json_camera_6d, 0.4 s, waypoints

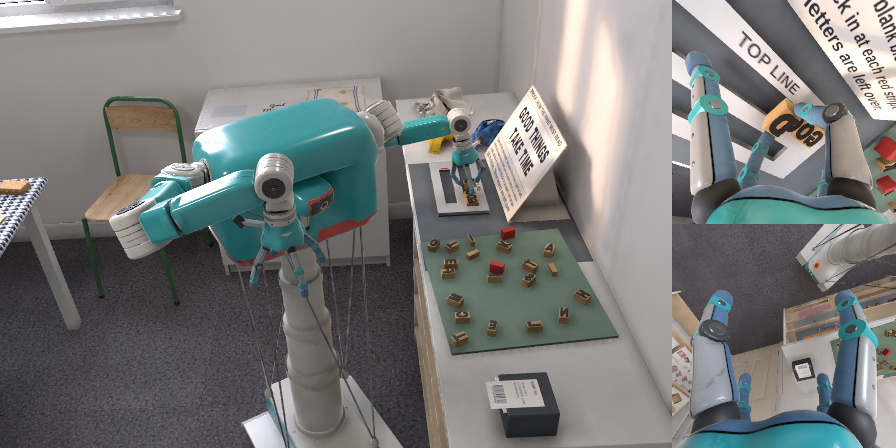R -92 91 1348, 8 81 59, 89 -32 33, 126, tips 0 -73 123, 72 0 123, 0 72 123, -72 0 123. L 433 -140 2255, 25 83 49, 97 -19 -16, 35, tips 0 24 123, 89 0 115, 0 -25 123, -89 0 115. Base. Camera 1288, -8 -81 -58
{"right": {"position": [-0.092, 0.091, 1.348], "rotation": [-0.456, -0.494, 0.740, 0.887, -0.323, 0.332], "gripper": 0.126, "thumb": [0.000, -0.073, 0.123], "index": [0.072, 0.000, 0.123], "middle": [0.000, 0.072, 0.123], "ring": [-0.072, 0.000, 0.123]}, "left": {"position": [0.433, -0.140, 2.255], "rotation": [0.043, -0.516, 0.855, 0.968, -0.192, -0.164], "gripper": 0.035, "thumb": [0.000, 0.024, 0.123], "index": [0.089, 0.000, 0.115], "middle": [0.000, -0.025, 0.123], "ring": [-0.089, 0.000, 0.115]}, "base": [0.000, 0.000, 0.000]}

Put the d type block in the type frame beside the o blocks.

{"right": {"position": [-0.093, 0.091, 1.347], "rotation": [-0.456, -0.494, 0.740, 0.887, -0.323, 0.331], "gripper": 0.126, "thumb": [0.000, -0.073, 0.123], "index": [0.072, 0.000, 0.123], "middle": [0.000, 0.072, 0.123], "ring": [-0.072, 0.000, 0.123]}, "left": {"position": [0.435, -0.141, 2.258], "rotation": [0.031, -0.521, 0.853, 0.967, -0.200, -0.157], "gripper": 0.021, "thumb": [0.000, 0.022, 0.122], "index": [0.092, 0.000, 0.111], "middle": [0.000, -0.022, 0.122], "ring": [-0.093, 0.000, 0.111]}, "base": [0.000, 0.000, 0.000]}
